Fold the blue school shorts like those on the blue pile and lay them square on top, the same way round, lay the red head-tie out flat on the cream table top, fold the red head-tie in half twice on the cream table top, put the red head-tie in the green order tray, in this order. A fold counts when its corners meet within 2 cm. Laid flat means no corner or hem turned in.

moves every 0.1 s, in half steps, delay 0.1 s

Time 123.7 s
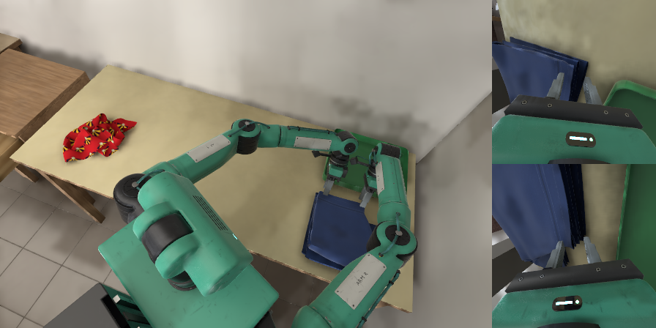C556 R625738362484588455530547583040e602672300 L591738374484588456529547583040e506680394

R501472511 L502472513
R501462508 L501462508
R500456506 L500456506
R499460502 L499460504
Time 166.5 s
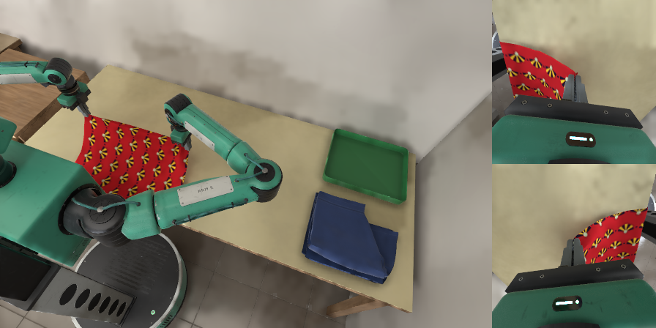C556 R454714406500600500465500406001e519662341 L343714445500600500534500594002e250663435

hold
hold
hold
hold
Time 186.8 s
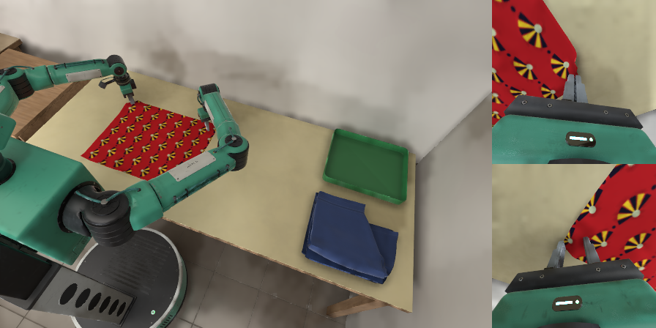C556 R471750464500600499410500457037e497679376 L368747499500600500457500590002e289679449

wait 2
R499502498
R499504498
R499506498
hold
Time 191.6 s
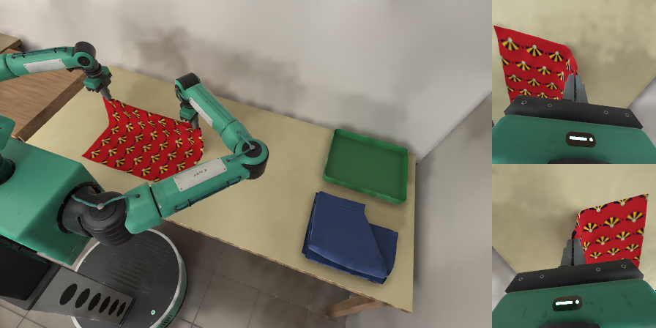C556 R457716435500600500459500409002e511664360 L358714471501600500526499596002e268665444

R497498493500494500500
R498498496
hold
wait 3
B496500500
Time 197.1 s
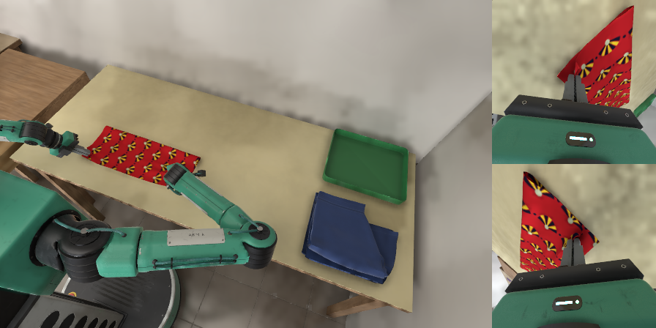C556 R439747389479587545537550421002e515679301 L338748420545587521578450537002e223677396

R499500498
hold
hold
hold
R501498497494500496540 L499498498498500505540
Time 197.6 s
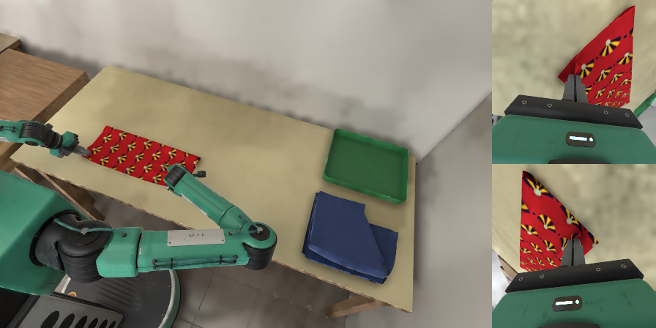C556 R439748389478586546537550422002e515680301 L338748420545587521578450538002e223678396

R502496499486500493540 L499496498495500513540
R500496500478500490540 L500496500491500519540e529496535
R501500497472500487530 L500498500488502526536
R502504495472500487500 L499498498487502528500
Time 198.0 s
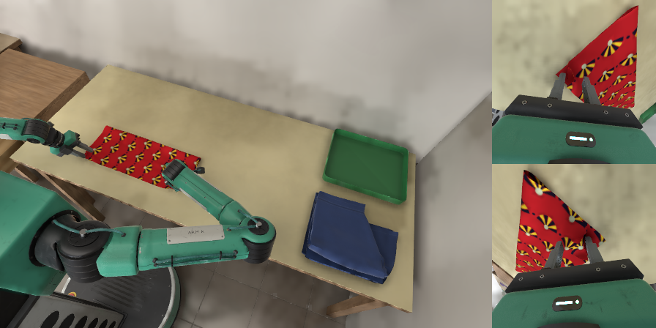C556 R439746389482591537539541418052e515679306 L338747420537591518582459539042e227677400

R503502497472500487500 L499496498487500530500
R500496496472500487500 L498496496488500527500
R498494496477500489500 L497496499490500522500
R498496496483500492500 L499496498492500517500
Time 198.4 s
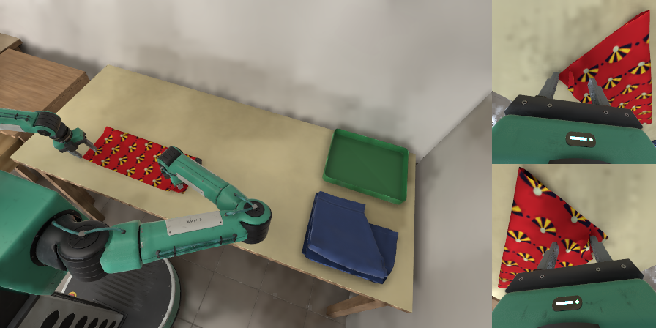C556 R440747389491598519541522412064e512678319 L338747420520598510588478541060e236677409

R501496497489500494500 L499496498494500511500
R501498497494500496500
R499498498
hold
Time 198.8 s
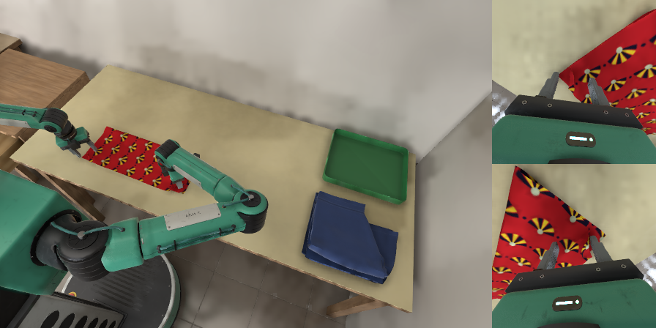C556 R440747389496600507542508410064e510677324 L337746420509600504590490542060e240677412

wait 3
L499500498
hold
L500500500
hold
hold
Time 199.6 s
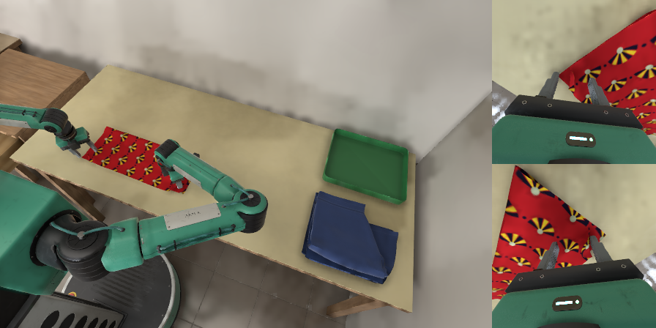C556 R440747389496600507542508410064e510677324 L337747420509600504590490542060e240677412

hold
R503498492497500497500 L498498496498500505500
R505498487491500495500 L497498493496500511500
R507500481486498493500 L494500492492500517500
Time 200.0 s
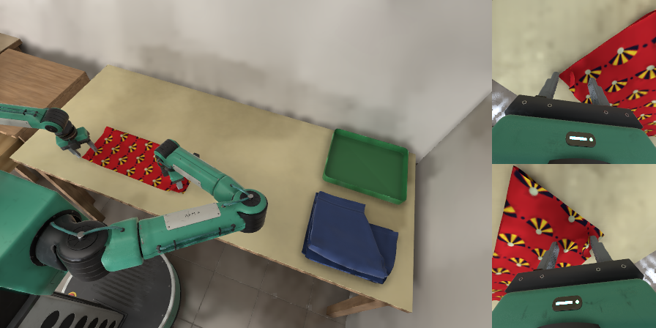C556 R440747388498600505542506410064e510677325 L337747420506600503590493542060e241677413

R511500475481498491500 L493500490491500519500
R512500473480500489500 L491498489489500520500
R512500473480500489500 L489498490491498519500
R512500473 L489498490495498513500
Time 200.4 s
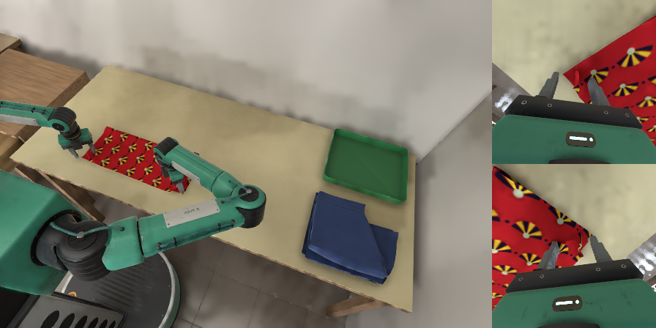C556 R442747383504600492543491410064e509676328 L335747418492600496590509542060e247677417

R512498473495500498500 L489498490497500508500
R511498471 L486498489
R512500473 L485500491
R512500473 L482502490
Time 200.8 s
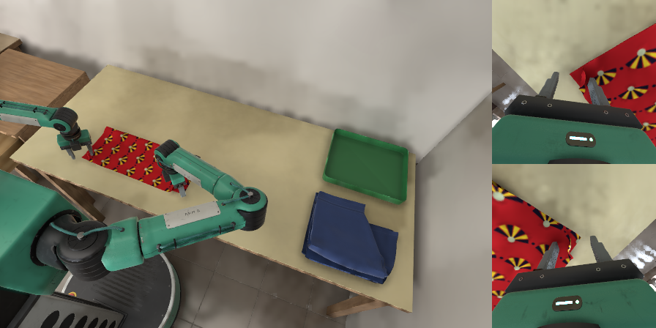C556 R445747377506599487543486411064e510676326 L333747416487599494589515542060e248677418

R510500473 L482500490
R511502475 L482500490
R509502481 L483502492
R507504486 L488504492
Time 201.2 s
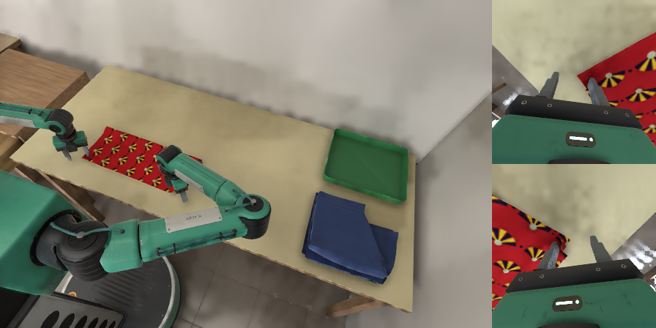C556 R447748372506599487543486411064e512676320 L329747414487599494589515542060e245677415

R504504489 L490504493
hold
hold
hold
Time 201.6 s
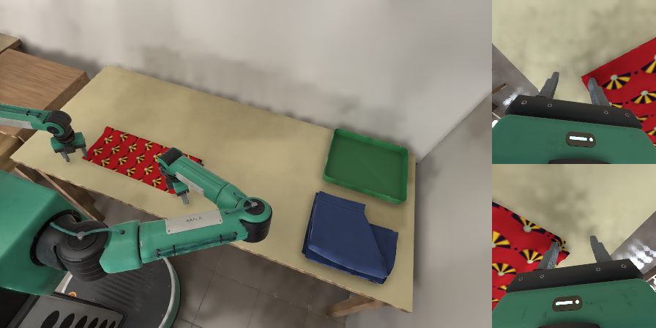C556 R448748371506599487543486411064e513676317 L327748414487599494589515542060e243677414

L499500498
R499500498
R499502498 L499502498
hold
R501502497 L499502498
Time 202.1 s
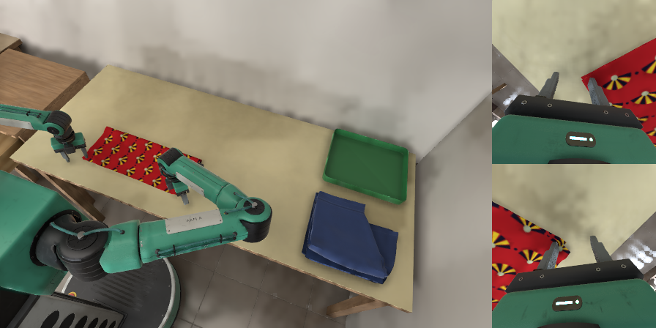C556 R448749371506599487543486411064e513676317 L327749414487599494589515542060e243677414

hold
L499500498
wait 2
R499492498 L499490498
R499482498 L499480498
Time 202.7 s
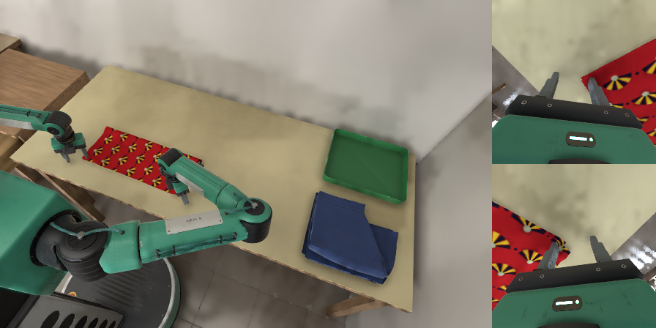C556 R448749371506599488543487411064e513676317 L327749414487599494589514542060e243677414

R499468498 L500468500501500497500
R499460498503500501500 L501458502
R500456504508500503500 L504456505503500492500
R499458512511502506500 L509456509505500487500
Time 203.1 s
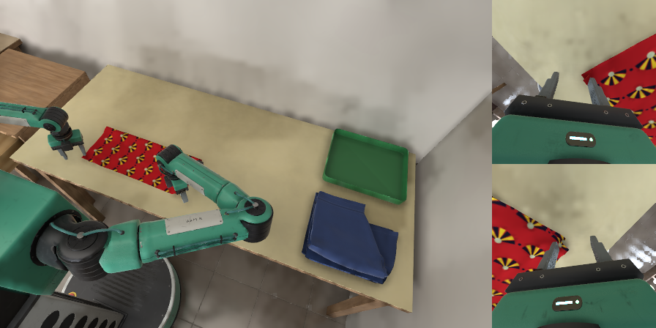C556 R448743371505599488543487411064e513674316 L327743414488599495590513542060e241675414

R496462515511502506500 L511462510507500486500
R497468517511500504500 L514470511506500489500
R499476516509500505500 L511476510505500491500
R500484513506500504500 L509482509504500494500
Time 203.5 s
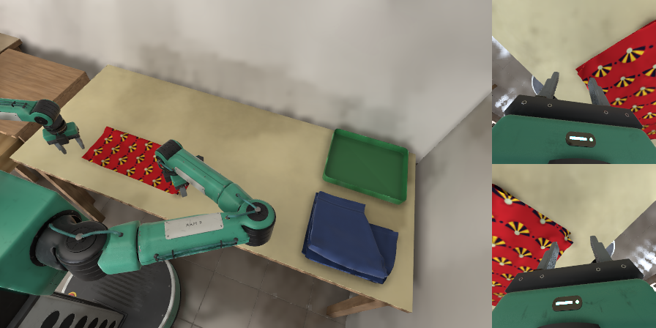C556 R448735374502600497543496410064e514671313 L330735416497600499590503543060e238672412

R498492505
hold
R499498498
hold
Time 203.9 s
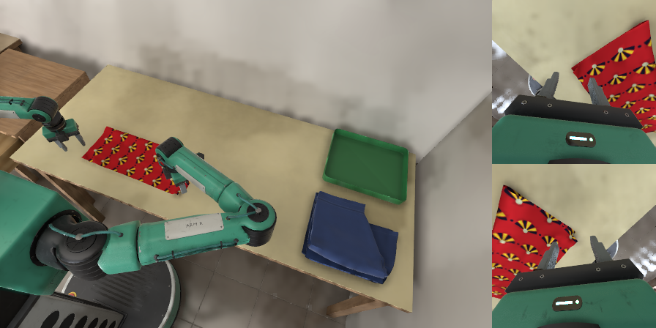C556 R448733376500600499543499410064e515670313 L331733418500600500590500543060e238671411

R500500500
R502502510499500498500
R505504524497500497500
R506510537494500496500
R507518545492500497500e484500551
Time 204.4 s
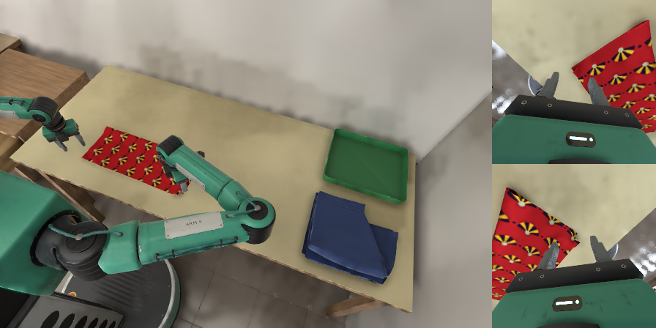C556 R448734378501600498543498410064e514670316 L331733418500600500590500543060e238671411

R507522543491500495500e485504549
R506524537493500494500e483510545
R504530527493500494500
R503530521494500496500
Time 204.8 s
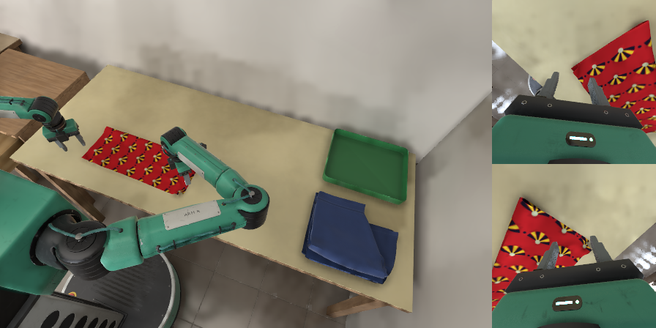C556 R450738388504600491542490410064e510672326 L331733418500600500590500543060e238671411

R502530514495500498500
R502530508
R501526502
R499518498
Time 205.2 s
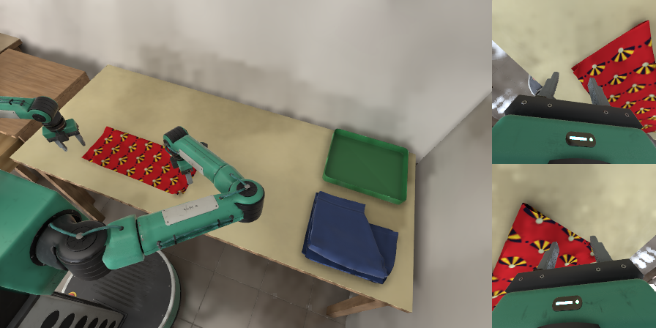C556 R450745392506599487542486410064e508675331 L331733418500600500590500543060e238671411

R499508498
hold
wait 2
R499500498
hold
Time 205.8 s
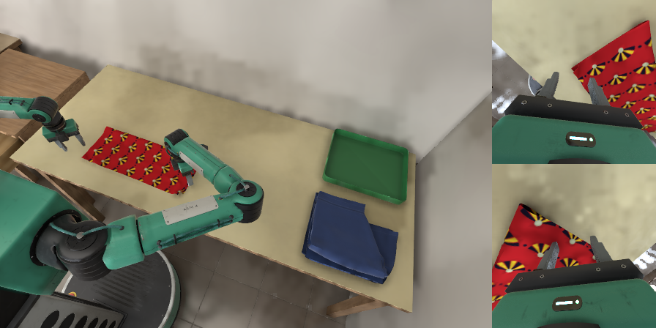C556 R450748392506599487542486410064e508676331 L331733418500600500590500543060e238671411

R499502498
hold
R501500497
R501500497
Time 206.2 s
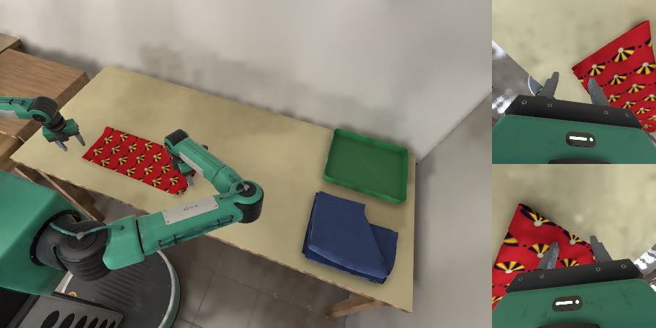C556 R450749392506599487542486410064e508676331 L331733418500600500590500543060e238671411

R503502501
R506502504
R509502505
R510502507
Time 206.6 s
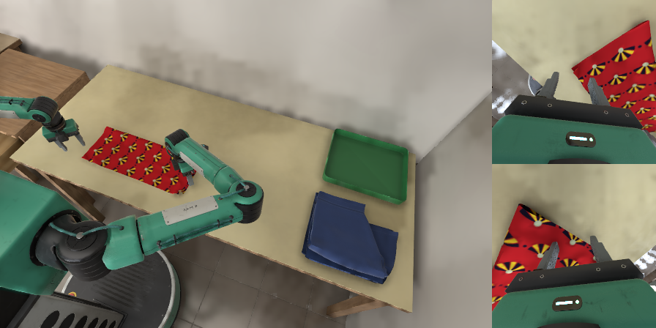C556 R451749392506599488542486410064e508676331 L331733418500600500590500543060e238671411

R510502507
R508502507
R507502506
R509502505
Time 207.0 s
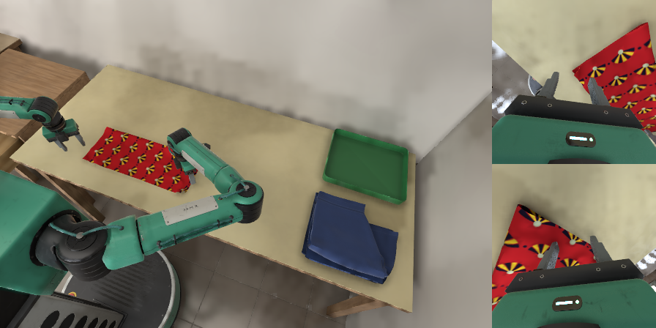C556 R453749394506599488542486410064e508676331 L331733418500600500590500543060e238671411

hold
R504500500
R502500499
hold
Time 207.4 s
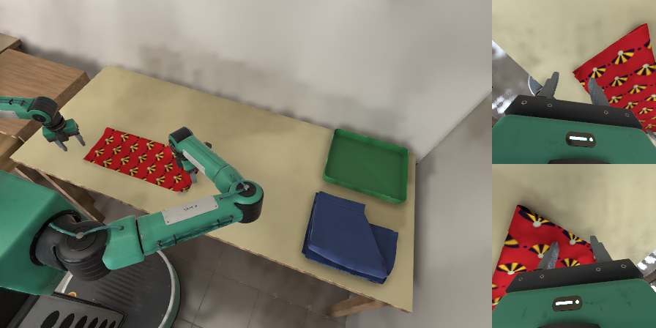C556 R454749395506599488542486410064e508676331 L331733418500600500590500543060e238671411

hold
R498490496505496502492
R497482495509490505500
R494472492514486507492
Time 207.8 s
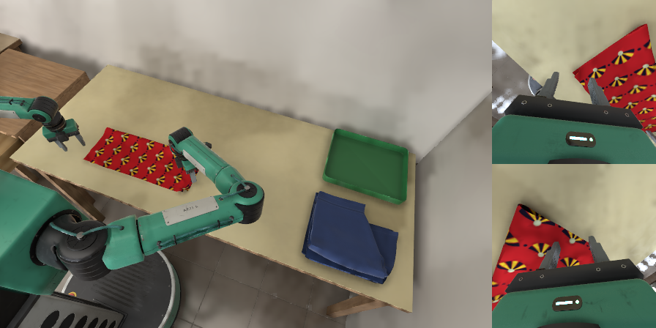C556 R453748395505599490544489411056e508676330 L331733418500600500590500543060e238671411

R491468491517482508500
R488474488512478508492
R484486485504474505500
R480490481501472502494
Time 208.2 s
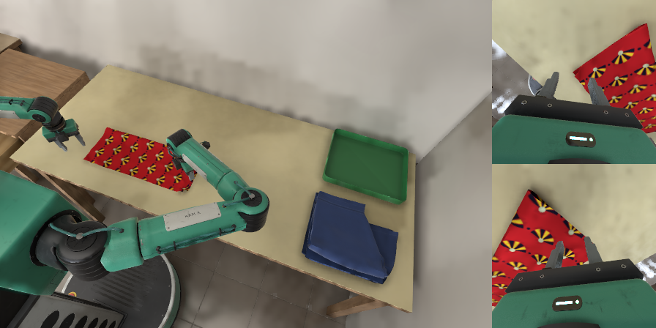C556 R451742393500600500558500418042e511674324 L331733418500600500590500543060e238671411

R476492476500472500500
R474492472500470500500
R471494471500470500500
R471496471500472500500
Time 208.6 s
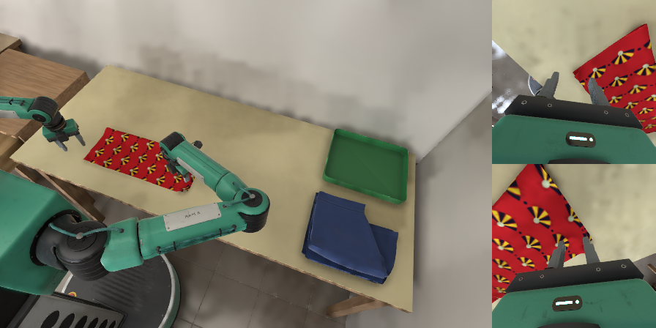C556 R447741389500600500572500431036e511673323 L331733418500600500590500543060e238671411

R470496472500470500500
R471496471498470501500
R473498475498472501500
R477504478500474500500
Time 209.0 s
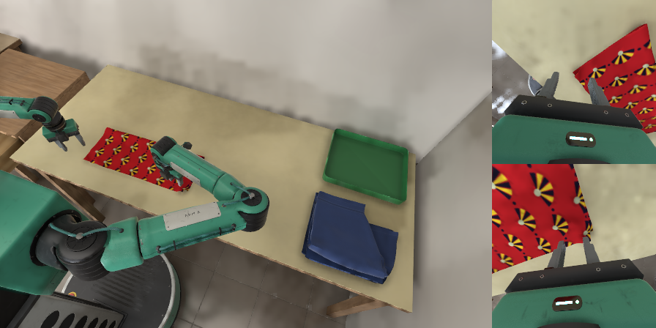C556 R440740382500600500587500451036e511674324 L331733418500600500590500543060e238671411

R480510481500478500500
R487510486500484500500
R491508491501488502500
R495504494
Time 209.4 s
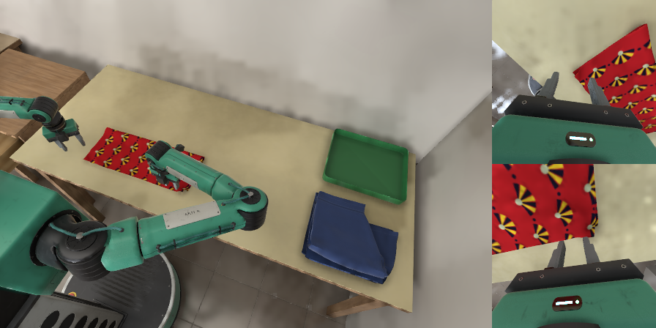C556 R436742379500600500594500465036e510675325 L331733418500600500590500543060e238671411

R498500496500498500500
hold
hold
hold
R499512498e498498505
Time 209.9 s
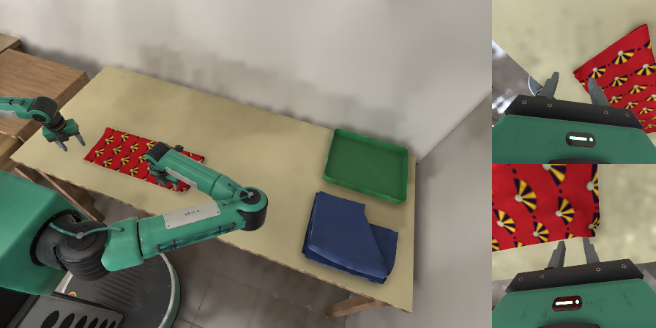C556 R436743379500600500594500466036e510675325 L331733418500600500590500543060e238671411

R497526497
R496532500
R497530497
R499518498
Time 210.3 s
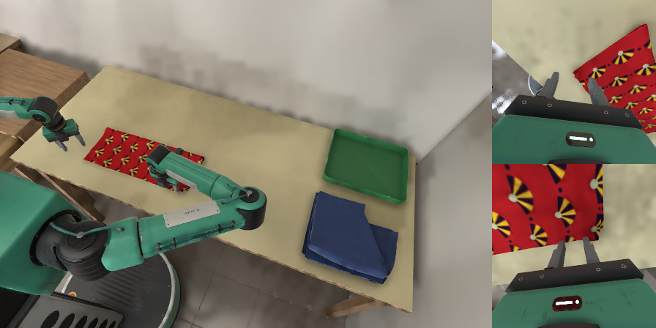C556 R435748379500600500594500466036e510676326 L331733418500600500590500543060e238671411

R499504498
hold
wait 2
R499500498
R499502498
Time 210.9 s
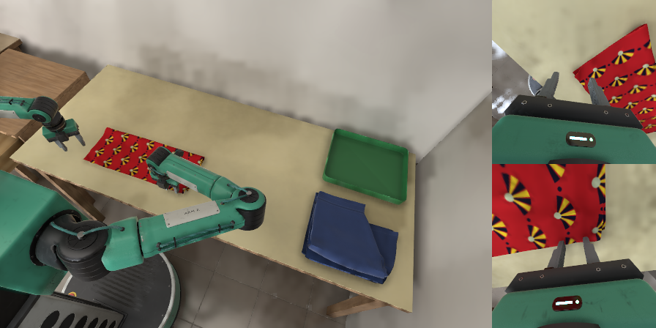C556 R435750379500600500594500466036e509678326 L331733418500600500590500543060e238671411

R501504497
R501506497
hold
R499506498
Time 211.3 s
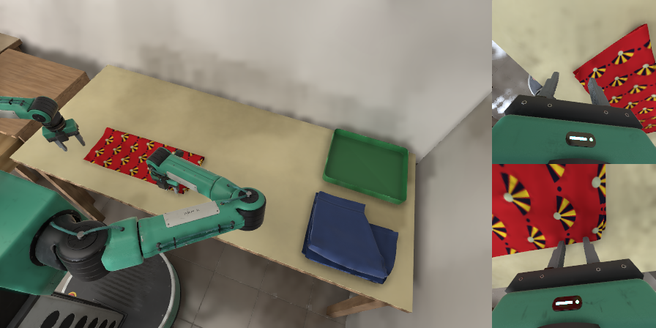C556 R435750379500600500594500466036e509678326 L331733418500600500590500543060e238671411

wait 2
R497506499500500500492
R494504501
R489504501
R487504501
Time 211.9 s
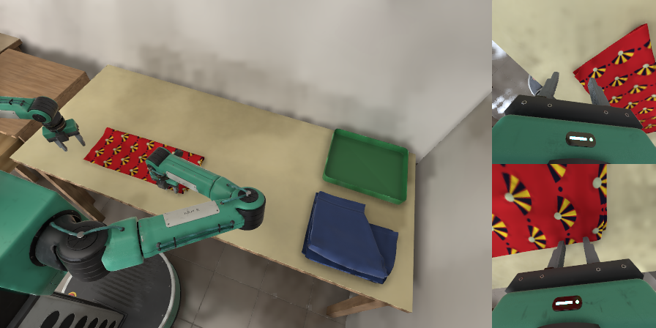C556 R434750379500600501594500466036e509678327 L331733418500600500590500543060e238671411

R487504501
R487504501498500501492
R491504500498500501492
R496504500500500500492
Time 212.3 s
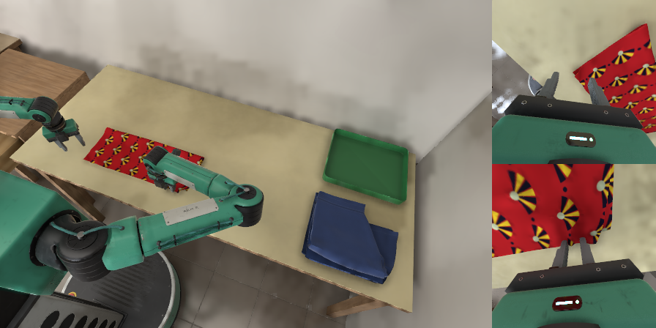C556 R432750380500600500594500466020e508679329 L331733418500600500590500543060e238671411

R499504498500500500492
R498504496500500500493
R498504496500500500495
R499504498500500500497
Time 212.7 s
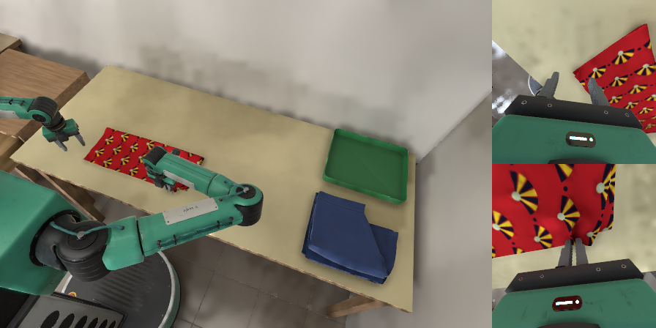C556 R432750380500600501594500466004e508679330 L331733418500600500590500543060e238671411

R501504497498500501497
hold
hold
R502490499
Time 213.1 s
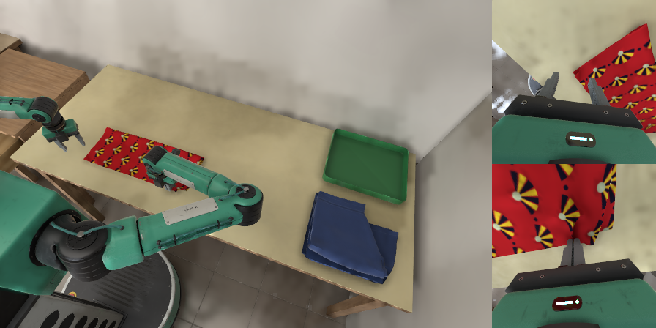C556 R431750380500600500594500466002e508679330 L331733418500600500590500543060e238671411

R501478502
R500462504
R500452509
R499448516
